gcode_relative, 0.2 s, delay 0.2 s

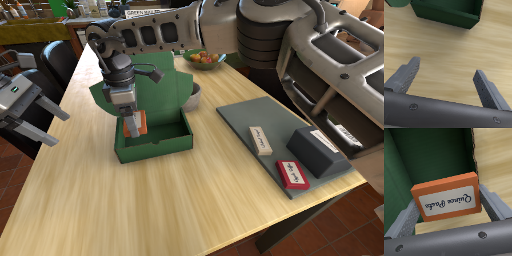R 502 44 106, -1 0 -100, -100 -1 1, 88. L 495 222 130, 0 -42 -91, -100 -1 0, 85. Base. Head -15 42. Camera 121 -21 398, 72 -19 -67, -26 -97 0

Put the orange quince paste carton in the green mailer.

T1 G91 G1 X0.1 Y0.6 Z-0.5 A0.0 B0.0 C0.0 S87.5
